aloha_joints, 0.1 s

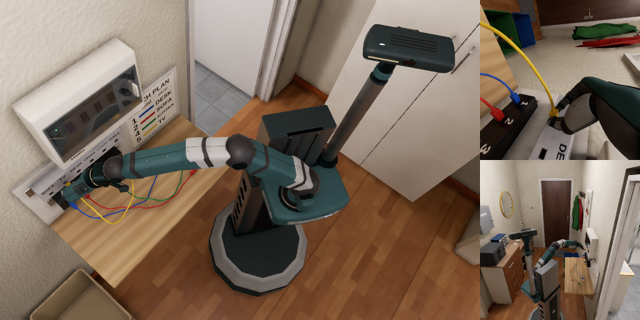R joints 100 42 68 15 -60, -98 -759 247, -60 -39 -70, 55 -84 -1, 4, tips 16 32 124, 16 58 126, 6 45 63. Torso joints 614. Base. Camera 489 -474 1373, -44 22 -87, 27 96 11
[1.748, 0.724, 1.180, 0.269, -1.040, 0.04, 0.016, 0.032, 0.124, 0.016, 0.058, 0.126, 0.006, 0.045, 0.063, 0.614, 0.000, 0.000, 0.000]

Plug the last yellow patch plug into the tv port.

[1.752, 0.734, 1.163, 0.276, -1.039, 0.00, 0.017, 0.045, 0.121, 0.018, 0.044, 0.121, 0.006, 0.045, 0.062, 0.614, 0.000, 0.000, 0.000]
